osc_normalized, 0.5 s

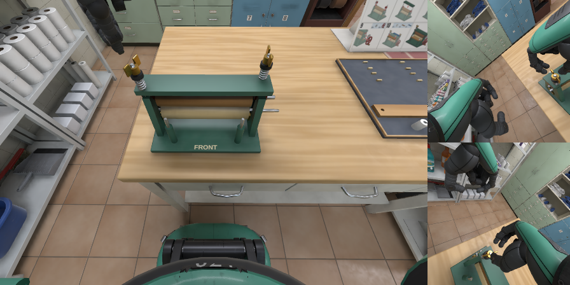R 437 152 253, 0 0 -100, 84 54 0, 20, tips 16 30 124, 24 64 125, 6 64 125, -10 40 66, -21 39 59. L 421 308 279, 0 0 -100, -100 0 0, 18, tips 17 -24 107, 17 -70 107, 6 -43 74, -10 -40 66, -21 -39 60. Base. Head 0 46. Camera 179 0 381, 50 0 -86, 0 -100 0

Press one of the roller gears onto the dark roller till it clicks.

[0.067, -0.316, -0.001, -0.025, -0.014, -0.061, -0.04, -0.002, -0.094, 0.000, 0.000, 0.094, 0.000, 0.001, 0.097, 0.000, 0.000, 0.000, 0.000, 0.000, 0.000, 0.000, 0.000, 0.000, 0.000, 0.000, 0.000, 0.000, 0.62, 0.000, 0.000, 0.000, 0.000, 0.000, 0.000, 0.000, 0.000, 0.000, 0.000, 0.000, 0.000, 0.000, 0.000, 0.000, 0.000, 0.000, 0.000, 0.000, 0.000]
